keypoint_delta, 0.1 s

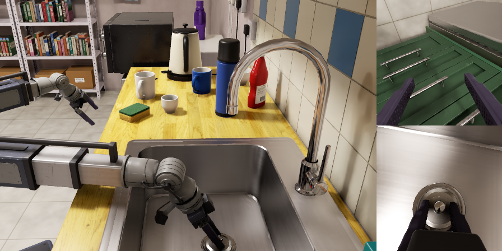R 75 643 666, 49 87 7, 14 0 -99, 32. L -435 630 1428, 38 82 44, 2 -48 88, 80. Camera 1405, 0 43 90, 100 0 0

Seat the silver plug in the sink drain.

R501481500499500499499500499 L500482500499499499499499499
